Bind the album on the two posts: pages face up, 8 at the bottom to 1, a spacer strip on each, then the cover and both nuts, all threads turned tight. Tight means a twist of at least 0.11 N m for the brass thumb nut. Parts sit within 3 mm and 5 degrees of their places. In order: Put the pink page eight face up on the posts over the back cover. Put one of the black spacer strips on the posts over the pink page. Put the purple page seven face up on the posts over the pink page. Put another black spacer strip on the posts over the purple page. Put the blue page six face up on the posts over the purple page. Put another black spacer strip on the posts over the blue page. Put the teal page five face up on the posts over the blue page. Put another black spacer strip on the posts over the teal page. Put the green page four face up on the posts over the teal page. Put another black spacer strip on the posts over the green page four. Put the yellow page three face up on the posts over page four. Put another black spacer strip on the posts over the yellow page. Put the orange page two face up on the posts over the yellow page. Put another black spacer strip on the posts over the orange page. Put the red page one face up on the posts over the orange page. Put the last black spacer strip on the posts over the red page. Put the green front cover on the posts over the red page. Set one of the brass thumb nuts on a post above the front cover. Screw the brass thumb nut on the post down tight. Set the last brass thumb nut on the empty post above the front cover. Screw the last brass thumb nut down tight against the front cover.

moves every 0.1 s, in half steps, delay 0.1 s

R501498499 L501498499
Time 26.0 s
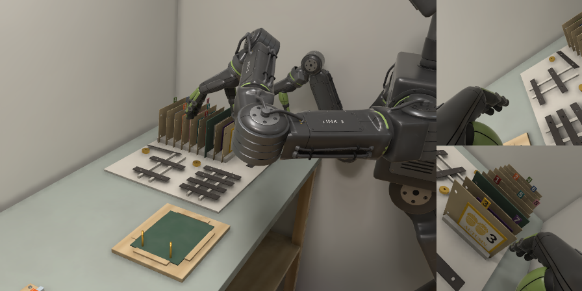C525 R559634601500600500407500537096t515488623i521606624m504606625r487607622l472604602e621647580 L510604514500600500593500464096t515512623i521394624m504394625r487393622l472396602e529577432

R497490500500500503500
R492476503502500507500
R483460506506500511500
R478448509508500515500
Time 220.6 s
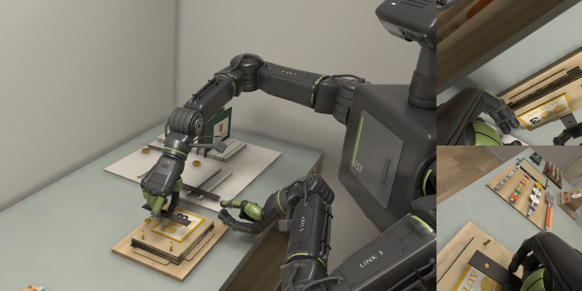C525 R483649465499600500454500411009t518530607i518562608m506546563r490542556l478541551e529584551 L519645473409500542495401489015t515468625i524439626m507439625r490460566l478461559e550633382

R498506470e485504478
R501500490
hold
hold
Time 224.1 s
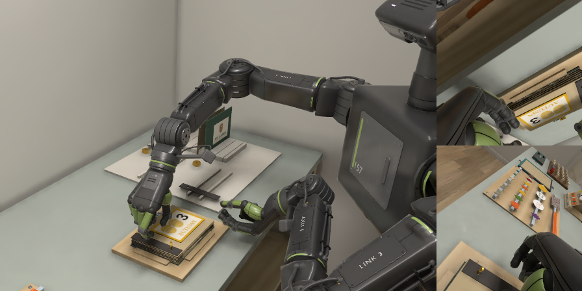C525 R480649456505600499454502411019t517523607i517570608m506544573r490541564l478539557e524585542 L519645474409500543495401489015t515468625i524439626m507439625r490460566l478461559e550633383

hold
Rr500500501
Rt501498504i500504505m500500504l500500501
Rt501489513i501515514m499505523
Rt501476517i503526516m498528544
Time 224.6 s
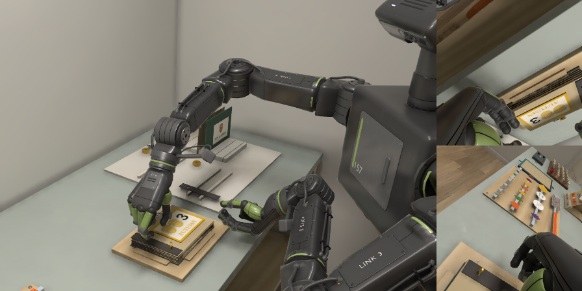C525 R480649455506600500454502411021t517522609i517573612m506543577r490540566l479538559e523585542 L519645474409500543495401489015t515468625i524439626m507439625r490460566l478461559e550633383

Rt499471512i506526510m499552544
Rt500476504i506518502m500555526
Rt498488499i504508499m502537507
Rt498495499i502503499m502516500
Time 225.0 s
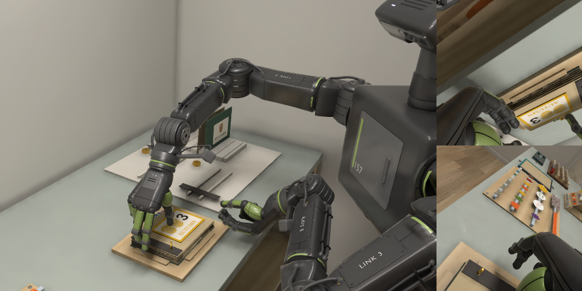C525 R480649455506600500454502411095t517490624i523604625m505597626r490540566l478538559e523585542 L519645474409500543495401489015t515468625i524439626m507439625r490460566l478461559e550633383

hold
R503494503t499509501i500494501m501495500
R502480518t500513502i500488501m500489500
R503464541t500514501i500490500m500489500
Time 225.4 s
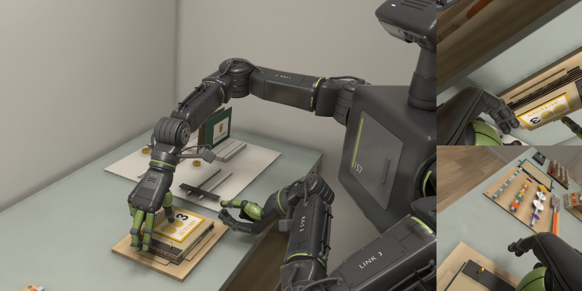C525 R480648456506600500454502411094t515492624i523600626m507602626r490540566l478538559e524584543 L519645474409500543495401489015t515468625i524439626m507439625r490460566l478461559e550633383

R507460572m500489499
R509466599i500493499m500489500
R508470612i500490500m500488500e556494572
R508470612t500502498i500489500m500488500e559492566
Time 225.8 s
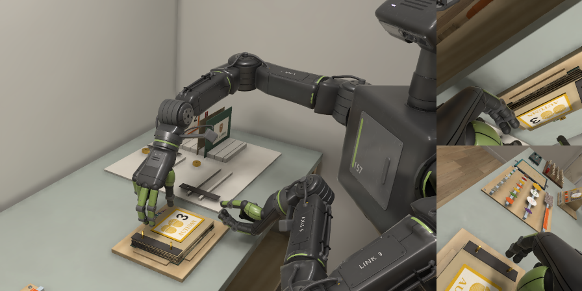C525 R481641474505600499454502411068t515505626i523588626m506587625r490540566l478538559e534583558 L519645474410500543495401489015t515468625i524439626m507439625r490460566l478461559e550633383

R508470612500500500500t500508500i500489500m500488500
R508472612t500511500i500489500m500488500
R509472613501504499500t500511500i500488500m500488500
R508472612501508499500t500510500i500487500m500489500
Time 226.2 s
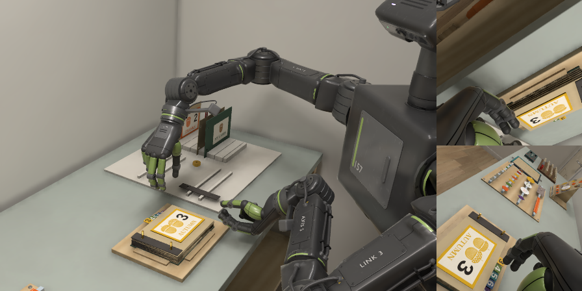C525 R482635499505600499453501412045t515513625i523574626m506572626r490540566l478538559e548583570 L519645474409500543495401489015t515468625i524439626m507439625r490460566l478461559e550633382

R507474613501512501500t500510500i500494500m500494500
R508476614501518501500t500511500i500494500m500496500
R509476613501524501500i500498500m500499500
R508478614501528501500t500504499i500495499m500496499l501501500
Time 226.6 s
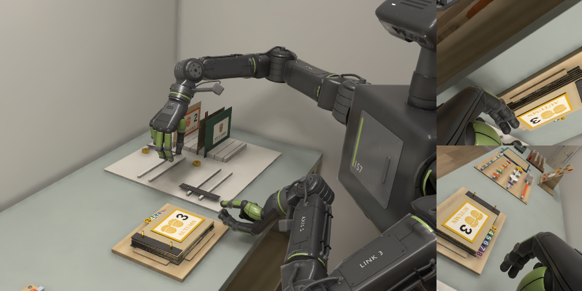C525 R484630524505600499444501417024t515525625i523564626m506563626r490540566l478538559e562584578 L519645474410500543495401489015t515468625i524439626m507439625r490460566l478461559e550633382

R508482614501534501500t500505500i500499500m500499500
R508484614503540500500t500504499i500498499m500498499
R508484614504546501500t500503500i500501500m500501500
R508486614503552503500
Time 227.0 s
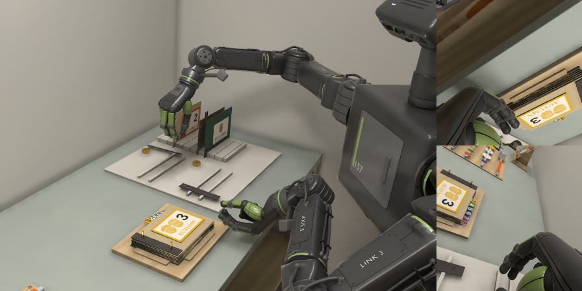C525 R485627550503600498423502436015t515531624i523561625m506561625r490540566l479539559e575585583 L519645474410500543495401489015t515468625i524439626m507439625r490460566l478461559e550633382

R509488610503556503500
R509490610503558503500
R508490606503560503500e534510505
R508492600503560503500e527512503 Le497506503
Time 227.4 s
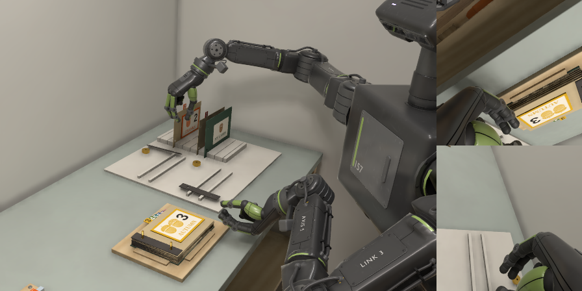C525 R486625575501600499404500473016t515531624i523562625m506562625r490540566l479539559e584586584 L519645474409500543495401489015t515468625i524439626m507439625r490460566l478461559e550633382

R509492599503562503500
R508490597503560503500
R506492596503558503500
R507494592503556503500
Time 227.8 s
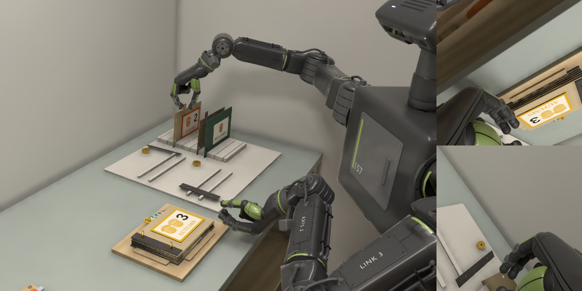C525 R488624597499600500402499519016t515531624i523562625m506562625r490540566l479539559e587587585 L519645474409500543495401489015t515468625i524439626m507439625r490460566l478461559e550634382

R505494576503548503500
R505494556503536503500
R504496528501520501500
R502496507
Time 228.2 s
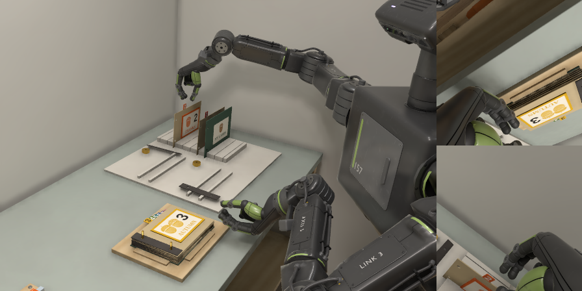C525 R489623613497600501413497549016t515531624i523562625m506562625r490540566l479539559e585586585 L519645474409500543495401489015t515468625i524439626m507439625r490460566l478461559e550634382

hold
hold
hold
hold
R505522494504498507500t500502500i500499500
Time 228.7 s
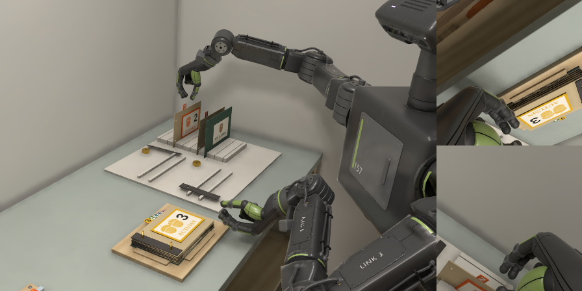C525 R488623613497600502413497550016t515531624i523562625m506562625r490540566l479539559e585586584 L519645474409500543495401489015t515468625i524439626m507439625r490460566l478461559e550634382

R507546493509498511500t500507498i500497499m500497499r500500499l500500499
R507548496506500508500t500502500i500499500m500499500r500499500l500499500
R503536497t500506498i500497499m500497499r500500499l500500499
R503522497t499501501i500497501m500496501r500500501l500500501
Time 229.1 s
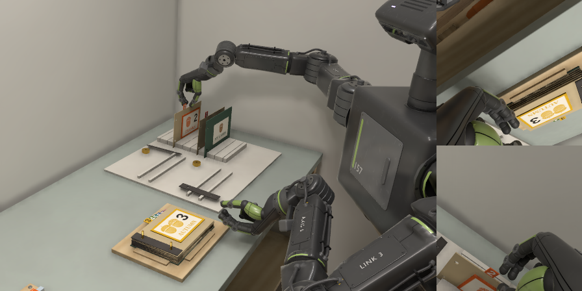C525 R489632612491599505414490549010t515535624i523560625m506560625r490540565l479539559e590586585 L520645474409500543495401489015t515468625i524439626m507439625r490460566l478461559e550634382

R503508497
R501500499t500500501i500497500m500496500
Rt500503501i500494500m500495500
Rt500504500m500495500
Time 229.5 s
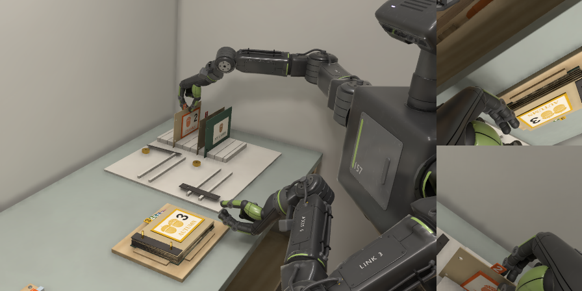C525 R489634612491599505414490549004t515537624i524556625m506556625r490540566l479539560e590586585 L519645474409500543495401489015t515468625i524439626m507439625r490460566l478461559e550634382

Rt500505500i500495500m500496500
Rt500504499i500498499m500499499
Rt501510496i499496497m499496497r500500498l500500498
Rt502516493i498493496m499493496r500500497l501500497
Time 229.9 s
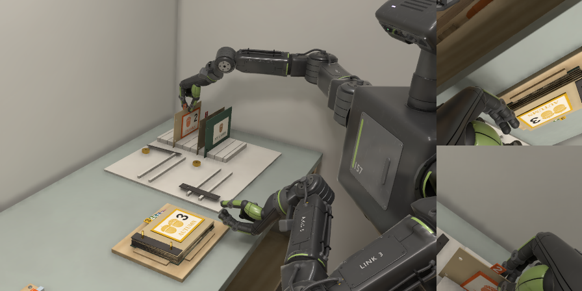C525 R489634612491599505414490549000t515539625i524553626m507553625r490540566l479539560e590586585 L519645474409500543495401489015t515468625i524439626m507439625r490460566l478461559e550634382

Rt502517493i498492497
Rr500500497l501501497
R503496497t502515494r500500497
Rl500500498
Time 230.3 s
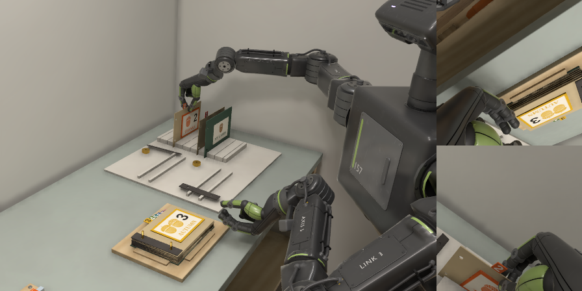C525 R489634612491599505414490549000t515541624i524552625m506552625r490540562l479540556e590586585 L519645474409500543495401489015t515468625i524439626m507439625r490460566l478461559e550634382

Rm499493496r500500497l500500498
hold
Rr500501497l500501498
hold
hold
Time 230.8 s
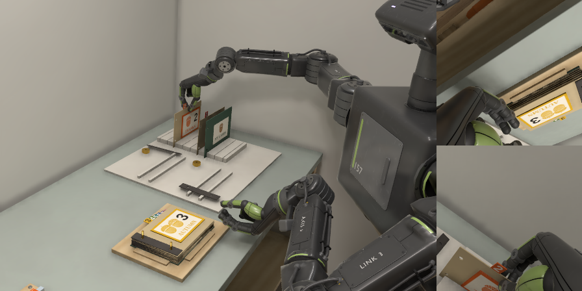C525 R489634612491599505414490549000t515541624i524552625m506552624r490541558l479541553e590586585 L519645474409500543495401489015t515468625i524439626m507439625r490460566l478461559e550634382

R501472499r500501498l500501498
R498450493
R485442467
R467444436t501515494r500501499
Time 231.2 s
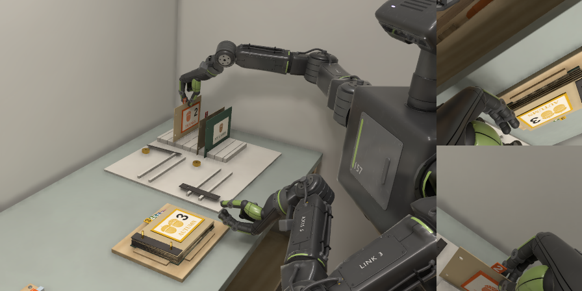C525 R488626610491599505414490549000t515541624i524552625m506552624r490542556l478542551e589586585 L520645474409500543495401489015t515468625i524439626m507439625r490460566l478461559e550634382

R452452414
R446460403
R444464399
R446466400 L501498501500502503500t500501500i500498500m500498500
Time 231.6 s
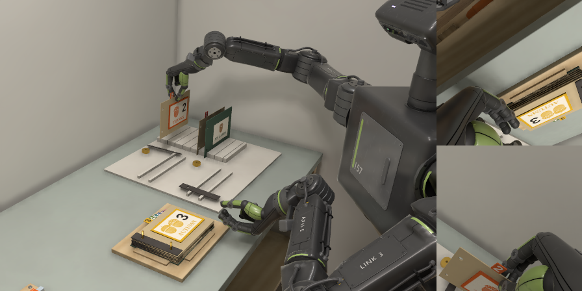C525 R476617590491599505414490549000t515541624i524552625m506552624r490542556l478542551e577586583 L519645474409500542495401489015t515468625i524439626m507439625r490460566l478461559e550634382

R447464399 L503498508496508513500
R454466400497500500500 L505498518494516524500
R490474411479500496500 L505500530490524534500t500501500
R530484424459500494500 L505500535486530544500
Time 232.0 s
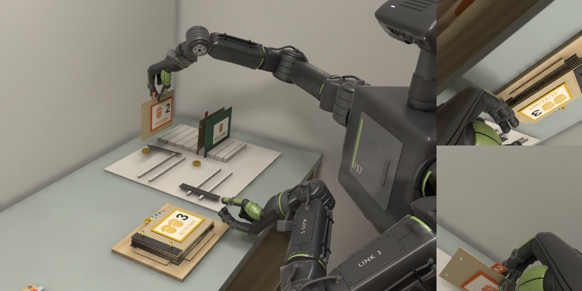C525 R467611569492600499414494550000t515541624i524552625m506552624r490542556l478542551e564585579 L520645478416488552510401493017t515469625i524437626m507437625r490460566l478461559e549632382

R560494441447502492500 L507498539485532549500
R575502455443502491500 L508498541485532549500
R581506460440502491500 L506498541485534549500
R581506460439500489500i498492496r499501500 L503498538486534547500
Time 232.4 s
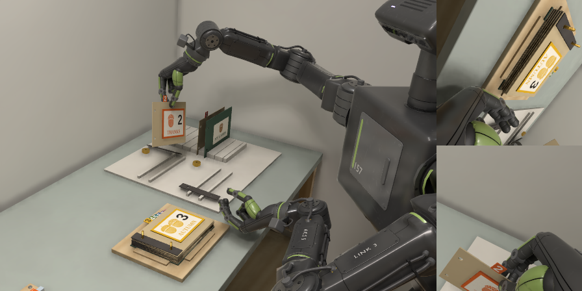C525 R482611556498591460415519548000t515541624i524552625m506552624r490542556l478542551e575585583 L522644488440468573544410498018t515470625i524437626m507437625r490460566l478461559e546628384

R579506459439500489500 L501496537487534549500
R578506458442502489500e577512509 L501496540486532547500e492488506
R576508459443502491500 L502492545486532547500e484478520
R572508461445500492500 L502490548487528543500e488486522
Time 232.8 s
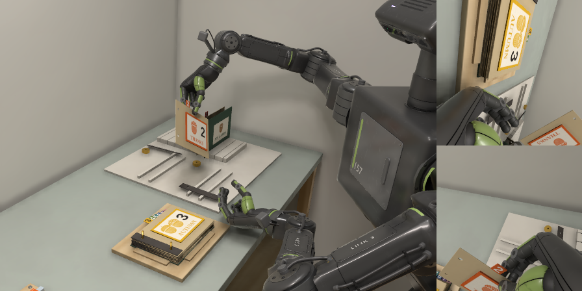C525 R498612546504566425417544535000t515540624i524552625m506552624r490543556l478542551e591587585 L523643498473460588572431491018t515470625i524437626m507437625r490460566l478461559e543624386

R561508470454502493500 L497484550491518527500e494496530
R544502476467502494500 L496480548496508510500
R526500486481500496500 L498484531
L499492507500500500500
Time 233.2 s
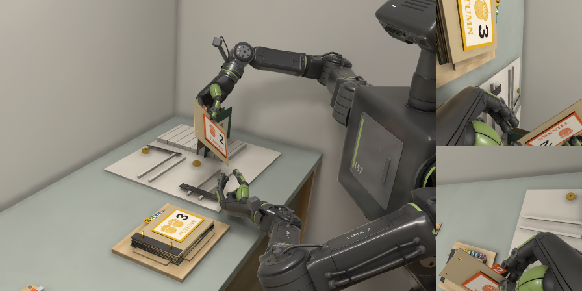C525 R508613541505545411419555523000t515540624i524552625m506552624r490543556l478542551e601588585 L523640508486461591579440487018t515470625i524437626m507437625r490460566l478461559e542623392

hold
L501498496
L501498501501500501500
L498496520503504506500e509518517
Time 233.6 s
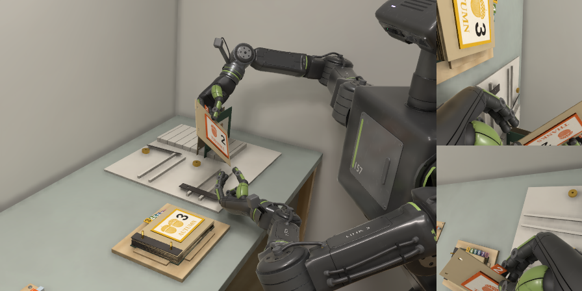C525 R508613540506545411419555523000t515540624i524552625m506552624r490543556l478542551e601588585 L522640508486461591579441487018t515470625i524437626m507437625r490460566l478461559e542623392

L493494540504506507500e518534528
L492486553504504504500e521540539
L495480553503502503500e521534542
L497478541e520526538
